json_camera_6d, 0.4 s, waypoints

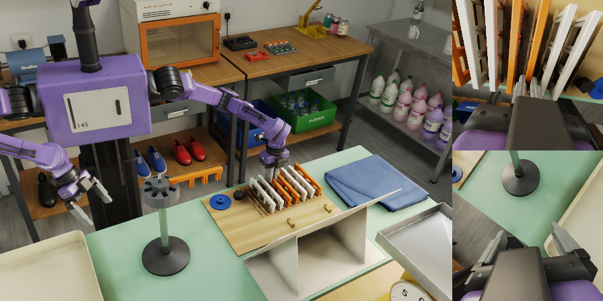R -392 183 1195, 50 78 37, -32 56 -76, 94. L 169 100 1468, -3 80 60, -88 26 -39, 11. Base. Camera 1006, 3 -80 -60
{"right": {"position": [-0.392, 0.183, 1.195], "rotation": [0.804, -0.266, -0.532, -0.318, 0.563, -0.762], "gripper": 0.094}, "left": {"position": [0.169, 0.100, 1.468], "rotation": [0.465, 0.544, -0.699, -0.885, 0.255, -0.390], "gripper": 0.011}, "base": [0.000, 0.000, 0.000]}

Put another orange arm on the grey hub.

{"right": {"position": [-0.392, 0.183, 1.195], "rotation": [0.804, -0.266, -0.532, -0.318, 0.564, -0.762], "gripper": 0.094}, "left": {"position": [0.166, 0.009, 1.343], "rotation": [0.464, 0.543, -0.700, -0.885, 0.256, -0.388], "gripper": 0.000}, "base": [0.000, 0.000, 0.000]}
